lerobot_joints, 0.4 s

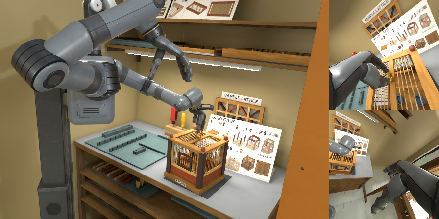R joints 98 139 -51 139 -58 82 -149, 302 -243 1440, 0 0 -100, 100 0 0, 96, tips 17 -13 122, 29 106 123, 6 107 125, -18 107 121. L joints 54 37 -66 106 34 -113 124, 564 105 1110, 1 -1 -100, -56 -83 0, 28, tips 16 -32 124, 25 -62 125, 6 -91 125, -14 -43 56. Torso joints 857. Camera 95 -1092 1588, 22 93 -29, 98 -21 6
{"right_j1.pos": 98.1, "right_j2.pos": 138.7, "right_j3.pos": -51.3, "right_j4.pos": 138.6, "right_j5.pos": -58.1, "right_j6.pos": 81.6, "right_j7.pos": -149.1, "right_grip.pos": 100, "right_thumb_x.pos": 16.9, "right_thumb_y.pos": -12.7, "right_thumb_z.pos": 121.9, "right_index_x.pos": 29.1, "right_index_y.pos": 106.0, "right_index_z.pos": 123.5, "right_middle_x.pos": 5.6, "right_middle_y.pos": 107.0, "right_middle_z.pos": 124.6, "right_ring_x.pos": -18.0, "right_ring_y.pos": 106.8, "right_ring_z.pos": 121.1, "left_j1.pos": 54.2, "left_j2.pos": 37.4, "left_j3.pos": -65.7, "left_j4.pos": 106.0, "left_j5.pos": 33.9, "left_j6.pos": -113.0, "left_j7.pos": 124.3, "left_grip.pos": 29, "left_thumb_x.pos": 16.3, "left_thumb_y.pos": -31.7, "left_thumb_z.pos": 123.7, "left_index_x.pos": 24.8, "left_index_y.pos": -61.6, "left_index_z.pos": 124.6, "left_middle_x.pos": 5.6, "left_middle_y.pos": -91.0, "left_middle_z.pos": 124.8, "left_ring_x.pos": -13.6, "left_ring_y.pos": -43.3, "left_ring_z.pos": 56.2, "t1.pos": 856.8}

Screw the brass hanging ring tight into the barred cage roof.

{"right_j1.pos": 98.1, "right_j2.pos": 138.7, "right_j3.pos": -51.4, "right_j4.pos": 138.6, "right_j5.pos": -58.0, "right_j6.pos": 81.5, "right_j7.pos": -149.1, "right_grip.pos": 100, "right_thumb_x.pos": 16.8, "right_thumb_y.pos": -12.7, "right_thumb_z.pos": 121.9, "right_index_x.pos": 29.1, "right_index_y.pos": 105.9, "right_index_z.pos": 123.5, "right_middle_x.pos": 5.6, "right_middle_y.pos": 107.0, "right_middle_z.pos": 124.6, "right_ring_x.pos": -18.0, "right_ring_y.pos": 106.8, "right_ring_z.pos": 121.1, "left_j1.pos": 52.6, "left_j2.pos": 48.0, "left_j3.pos": -69.6, "left_j4.pos": 114.4, "left_j5.pos": 28.8, "left_j6.pos": -93.6, "left_j7.pos": 103.3, "left_grip.pos": 29, "left_thumb_x.pos": 16.4, "left_thumb_y.pos": -31.7, "left_thumb_z.pos": 123.6, "left_index_x.pos": 24.8, "left_index_y.pos": -61.9, "left_index_z.pos": 124.6, "left_middle_x.pos": 5.6, "left_middle_y.pos": -90.8, "left_middle_z.pos": 124.8, "left_ring_x.pos": -13.4, "left_ring_y.pos": -43.4, "left_ring_z.pos": 56.1, "t1.pos": 856.8}
